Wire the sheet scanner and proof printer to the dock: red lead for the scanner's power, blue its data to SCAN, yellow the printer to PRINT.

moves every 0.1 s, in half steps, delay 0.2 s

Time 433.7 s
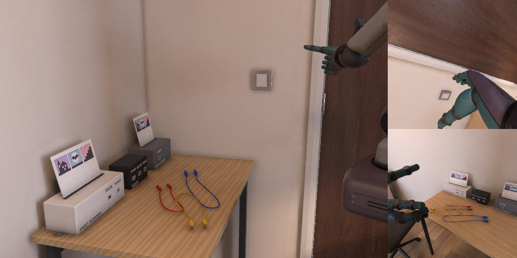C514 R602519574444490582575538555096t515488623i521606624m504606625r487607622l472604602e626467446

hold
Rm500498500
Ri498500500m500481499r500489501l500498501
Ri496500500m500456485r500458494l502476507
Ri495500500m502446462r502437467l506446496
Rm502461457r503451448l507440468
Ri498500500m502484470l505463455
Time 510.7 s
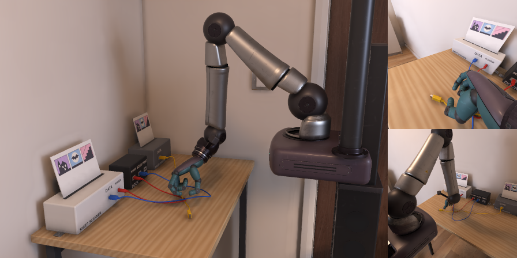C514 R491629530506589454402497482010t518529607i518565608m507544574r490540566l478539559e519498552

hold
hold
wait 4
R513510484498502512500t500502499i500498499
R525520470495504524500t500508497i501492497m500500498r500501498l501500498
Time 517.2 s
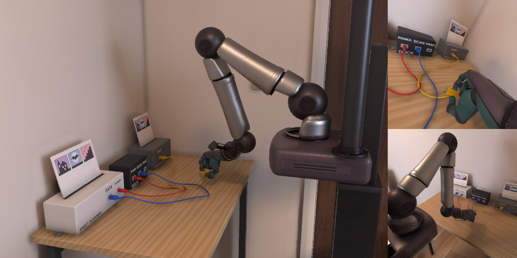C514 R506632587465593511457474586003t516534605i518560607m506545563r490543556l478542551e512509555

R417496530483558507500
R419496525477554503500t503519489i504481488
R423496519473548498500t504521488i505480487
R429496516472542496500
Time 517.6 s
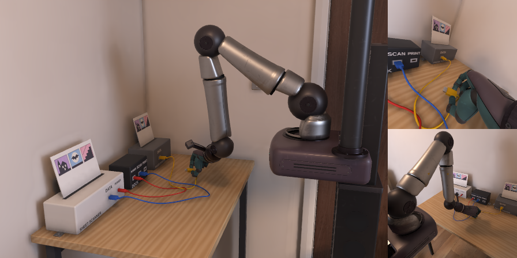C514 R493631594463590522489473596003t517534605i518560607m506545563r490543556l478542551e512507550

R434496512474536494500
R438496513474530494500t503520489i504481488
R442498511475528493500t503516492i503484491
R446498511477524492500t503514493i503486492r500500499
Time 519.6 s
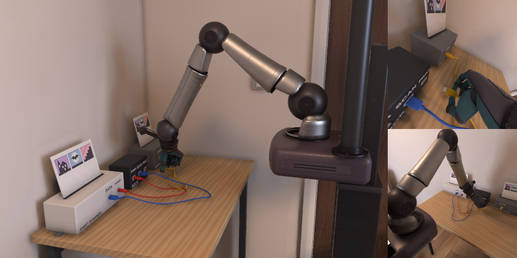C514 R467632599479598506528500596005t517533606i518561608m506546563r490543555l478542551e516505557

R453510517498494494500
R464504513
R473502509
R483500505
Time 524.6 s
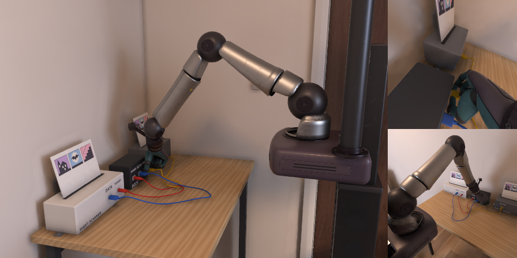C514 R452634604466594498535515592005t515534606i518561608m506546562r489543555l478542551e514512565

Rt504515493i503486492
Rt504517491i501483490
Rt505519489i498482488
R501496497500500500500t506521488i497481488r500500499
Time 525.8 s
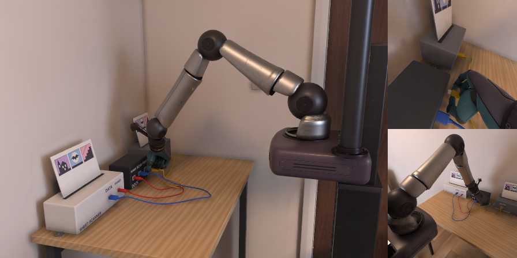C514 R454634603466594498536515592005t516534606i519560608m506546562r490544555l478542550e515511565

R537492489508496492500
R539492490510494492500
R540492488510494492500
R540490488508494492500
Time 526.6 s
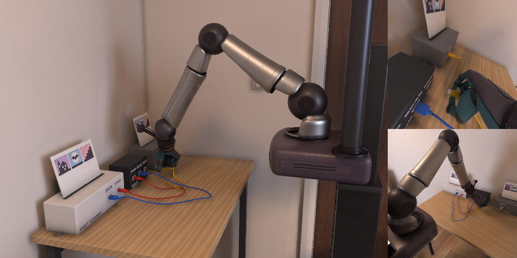C514 R465632600473596504532505595005t516534606i519560608m506546561r490544555l478542550e515506558

R524494495
hold
hold
hold
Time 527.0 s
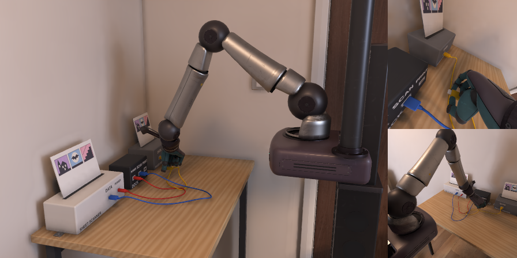C514 R470631599477597507530500595004t516534606i519560608m506545562r490543556l477542551e516504556

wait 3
R522514506500506500500
R542528513500512500500
R554540516500518500500
R553540517500520500500
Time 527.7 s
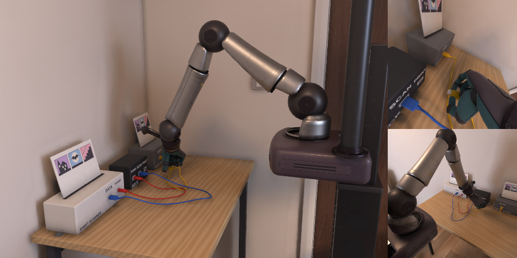C514 R471632599477597507531500595004t516534606i519560608m506545562r490544556l477542551e516504555

R540538514501520502500
R529534507501518502500
R517528504500512500500
R507520501
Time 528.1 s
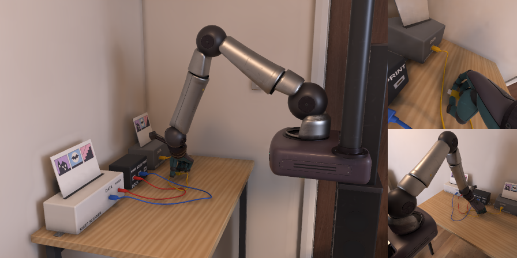C514 R479638602478597510541500591004t516534606i519560608m506545562r490544556l477542551e514507557

R504512500500504500500
hold
hold
hold
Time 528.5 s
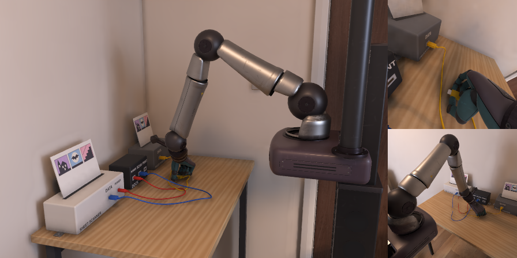C514 R480642602478597511545500589004t516534606i519560608m506545562r490544556l477542551e512511557

Rt501508497i501491496
Rt500503499i500497499
Rt500499500i500501500
Rt501497501i500503500
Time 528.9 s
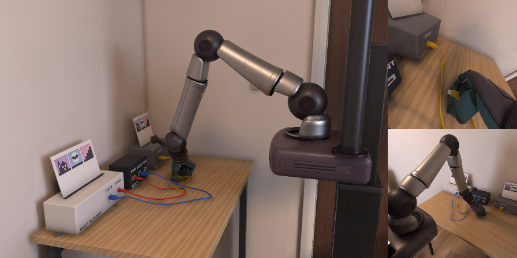C514 R480642602478597511545500589004t515533606i518561609m506545562r490544556l477542551e512511557

Rt501495500i500504499
Rt501493501i499505499m500499505r500498503l501498503
Rt501497500m500499506r500499503l501497504
Rt501499500i499501500m500501507r500498506l501499503
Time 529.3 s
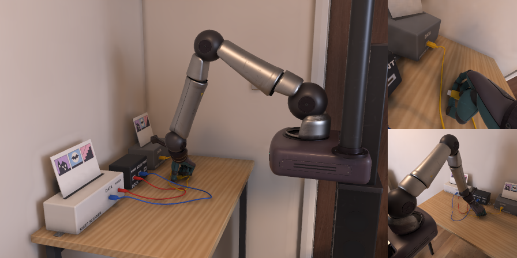C514 R480642602478597511545500589011t515529606i518565608m506545563r490543556l477542551e512511557

Rt502501500m500500506r500499503l500500502
Rt501500500m500500505l500500502
R503498501501500502500r500500502
R508498499506500510500m500500502l501500502
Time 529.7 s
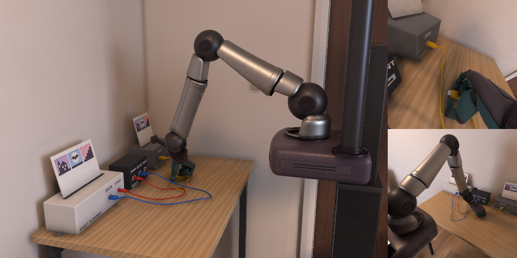C514 R480642602478597511545500589013t517527607i517567608m506544572r490541561l478540555e512511557

R513498495511500521500r500500502e484502446
R517500493517500530500r500500502l500500502
R516502491516500534500r500500503l500500502
R514504492513500527500
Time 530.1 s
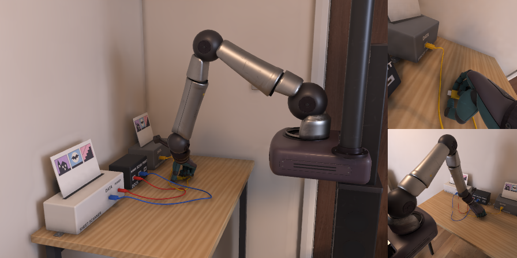C514 R481642602472595514545500589013t517527607i517567608m506544574r490541563l479540557e511511555

R509506496508500518500r500499503
Rl501499501
R504504498502500506500
R502504499
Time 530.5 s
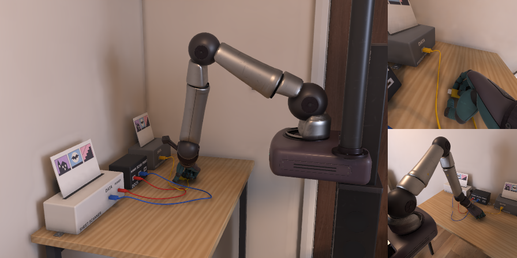C514 R482642601460589521545500589013t517527607i517567608m506544573r490540567l478540559e507513544

hold
Rm500500502
hold
Rt500497500i500503500r500501500
R502500499500500500500m499500502r500501499
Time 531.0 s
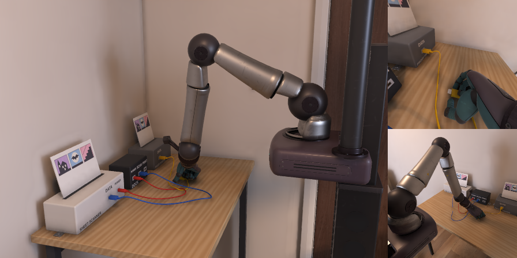C514 R482642601458588522545499589013t517527607i517567608m506544574r490540567l479539560e507513543

R502492499
R502480499
R507468497m500500501
R521462493m500500499
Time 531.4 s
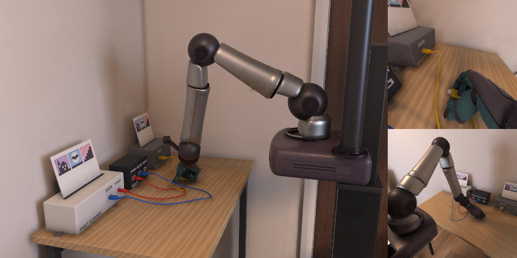C514 R482641601459588522545499589017t517524607i517570608m506543575r490541566l479539560e507513543

R534464488
R541466483m501500499
R544468482498500501500
R544468482
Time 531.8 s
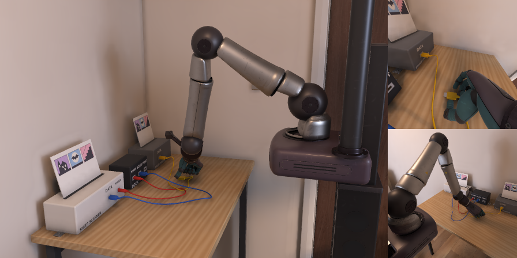C514 R485636599458588522545499589018t517524607i517570608m506543575r490541566l479539560e510508542

R538472487
R525482492
hold
hold
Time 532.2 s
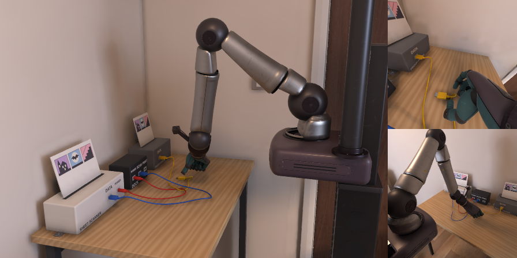C514 R491631597458588521545500589018t517524607i517570608m507543574r490541566l479539560e513503541

hold
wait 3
R489512509499484498500t500502499i500497499
R475524519498468494500t500508498i501492497m500500498r500500498l500501498
R468532526496454491500t500504499i501496499m500500499r500500499l500500499
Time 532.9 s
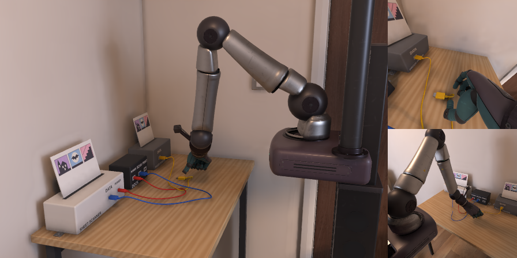C514 R492631596458588521545500589017t517524607i517570608m507543574r490541566l479539560e514501541

R471534525495448489500t500508498i501493498m500500497r500500497l500501498
R478532520496450491500t500497501i499503501m500500501r500500501l500500501
R488532512497456493500
R492530508498470496500i499505502
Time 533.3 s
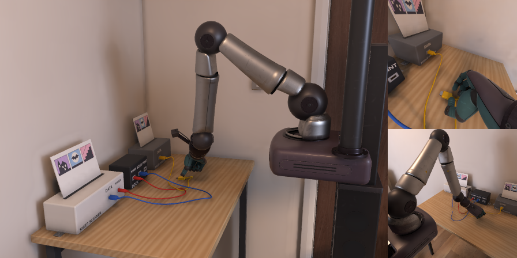C514 R487635600459591510523500597006t517532605i518562606m507543572r490541564l479539558e512505545

R497528503499484498500
R501524502
R500518500
hold
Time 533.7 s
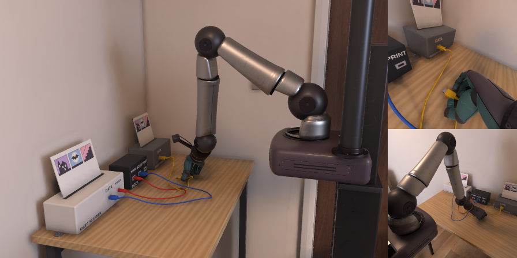C514 R486641600461592502507500600014t517527606i517567608m507543574r490541566l479539559e512508554

hold
hold
Rt500505500i501495500
hold
R500502500
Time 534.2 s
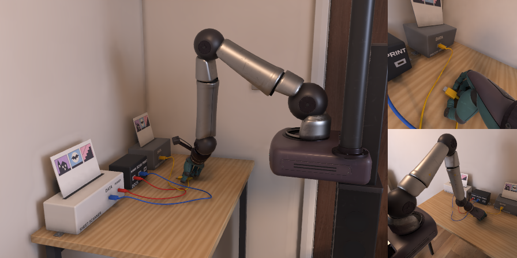C514 R486642601460592503507500600014t518526606i517567608m507543574r490541566l479539559e511510555

Ri500495500
R500496500t500499501i500498501
R502488499t500506498i501492497m500500499r500500499l500500499
R497470499504500498500t501516492i503484491m500500497r500500497l501500497
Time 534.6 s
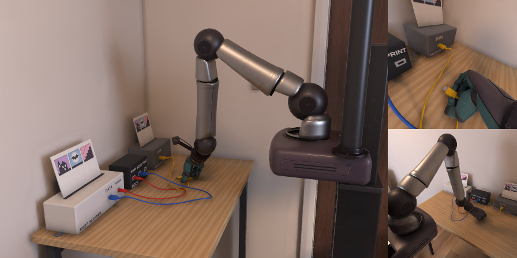C514 R486642601460592502507500600007t518531606i518562608m507543574r490541566l479539559e511510555

R494452500507500495500t502520489i504481488
R484446498518500491500t502515493i502485491m500500497r500500497l501501497
R475450497526500485500t502510496i500488494m500500497r500500497
R462460496530502483500i502488494m500500497r500500497l500500498
